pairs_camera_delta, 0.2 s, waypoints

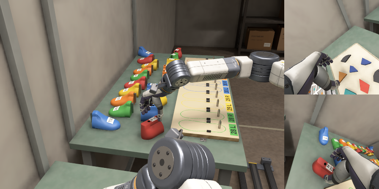R 37 78 970, 2 89 45, -72 -30 62, 63, tips 15 8 125, 21 86 126, 4 86 125, -12 87 122, -27 88 109. L -41 256 468, 2 89 45, 98 8 -20, 63, tips 15 -8 124, 21 -86 126, 4 -86 125, -12 -87 122, -28 -89 109. Base. Camera 585, -2 -89 -45

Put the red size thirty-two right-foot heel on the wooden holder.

R: position x=+0 y=+4 z=+3 grip=+1 thumb thumb_x=+0 thumb_y=-1 thumb_z=+0 index index_x=+0 index_y=+0 index_z=+0 middle middle_x=+0 middle_y=+0 middle_z=+0 ring ring_x=+0 ring_y=-1 ring_z=+0 little little_x=+0 little_y=+0 little_z=+0 | L: position x=-5 y=+17 z=-14 rotation rx=-0.1 ry=+0.0 rz=-0.1 grip=+1 thumb thumb_x=+0 thumb_y=+1 thumb_z=+0 index index_x=+0 index_y=+0 index_z=+0 middle middle_x=+0 middle_y=+0 middle_z=+0 ring ring_x=+0 ring_y=+0 ring_z=+0 little little_x=+0 little_y=+0 little_z=+0
